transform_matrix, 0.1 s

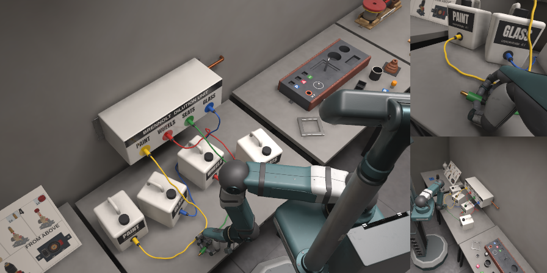R 221 397 1, -25 44 -87, 87 49 0, 3, tips 18 34 106, 19 59 108, 6 43 68. Base. Camera -317 564 1469, 58 -18 -79, -30 -95 0
matrix: -0.427 0.870 -0.249 0.221 0.753 0.494 0.435 0.397 0.501 -0.002 -0.865 0.001; gripper: 0.003; thumb: 0.018 0.034 0.106; index: 0.019 0.059 0.108; middle: 0.006 0.043 0.068
base: 0.000 0.000 0.000

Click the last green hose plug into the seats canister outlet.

matrix: -0.426 0.869 -0.249 0.222 0.752 0.494 0.436 0.397 0.502 -0.002 -0.865 0.001; gripper: 0.000; thumb: 0.019 0.043 0.102; index: 0.020 0.050 0.103; middle: 0.006 0.043 0.065
